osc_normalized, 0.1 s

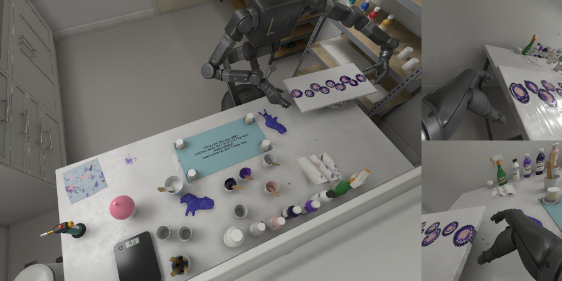R 418 -89 91, 19 80 -58, 98 -22 1, 94, tips 15 -8 124, 24 101 126, 7 101 126, -10 40 66, -22 39 60. L 485 510 90, 1 -82 -57, -100 0 -1, 94, tips 15 8 124, 24 -101 125, 6 -101 126, -10 -40 66, -22 -39 60. Base. Camera 986 -821 1097, -43 18 -89, 40 92 0

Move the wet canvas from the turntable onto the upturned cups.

[0.010, 0.057, -0.049, 0.000, 0.000, 0.000, -0.96, 0.000, 0.000, 0.000, 0.000, 0.000, 0.000, 0.000, 0.000, 0.000, 0.000, 0.000, 0.000, 0.000, 0.000, 0.000, -0.005, -0.061, -0.047, 0.000, 0.000, 0.000, -0.96, 0.000, 0.000, 0.000, 0.000, 0.000, 0.000, 0.000, 0.000, 0.000, 0.000, 0.000, 0.000, 0.000, 0.000, 0.000, 0.000, 0.000, 0.000]
